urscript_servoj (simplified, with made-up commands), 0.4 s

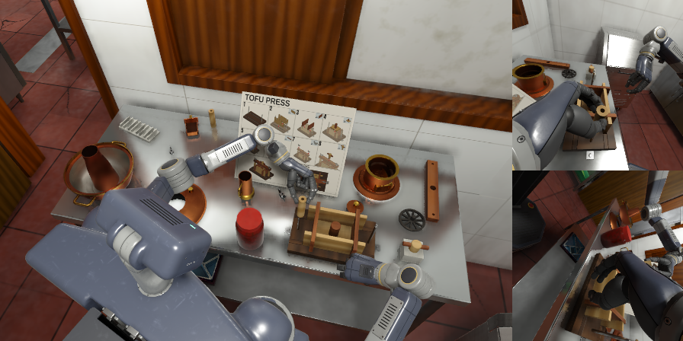R joints 76 56 -61 89 99 -103 -106, 426 -318 114, 38 17 -91, -33 94 4, 21, tips 15 29 124, 24 65 126, 7 65 125, -10 41 65, -21 39 59. L joints 10 74 -61 51 112 -77 -8, 525 -86 202, -60 -42 -68, -55 84 -3, 17, tips 15 -31 124, 23 -64 125, 6 -63 125, -10 -42 56, -22 -42 51. Torso joints 623. Base. Camera -87 -319 1179, 51 34 -79, 53 -85 -2
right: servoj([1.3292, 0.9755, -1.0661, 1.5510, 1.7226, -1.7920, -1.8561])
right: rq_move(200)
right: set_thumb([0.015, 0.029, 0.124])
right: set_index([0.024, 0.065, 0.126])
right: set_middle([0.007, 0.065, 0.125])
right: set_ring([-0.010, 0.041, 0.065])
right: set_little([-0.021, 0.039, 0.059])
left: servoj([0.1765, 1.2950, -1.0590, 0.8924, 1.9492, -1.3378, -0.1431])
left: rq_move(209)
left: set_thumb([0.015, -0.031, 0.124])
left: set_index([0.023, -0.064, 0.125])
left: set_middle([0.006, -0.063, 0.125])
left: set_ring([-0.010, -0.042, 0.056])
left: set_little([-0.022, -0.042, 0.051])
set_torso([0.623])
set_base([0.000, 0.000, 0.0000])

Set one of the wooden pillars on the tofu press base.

right: servoj([1.3296, 0.9743, -1.0671, 1.5505, 1.7214, -1.7914, -1.8576])
right: rq_move(199)
right: set_middle([0.007, 0.064, 0.125])
left: servoj([0.1772, 1.2222, -1.0972, 0.8687, 1.9448, -1.2950, -0.2266])
left: rq_move(248)
left: set_thumb([0.015, -0.040, 0.122])
left: set_index([0.023, -0.059, 0.124])
left: set_middle([0.006, -0.058, 0.123])
left: set_ring([-0.010, -0.043, 0.056])
left: set_little([-0.021, -0.041, 0.052])
set_base([0.000, 0.000, 0.0002])
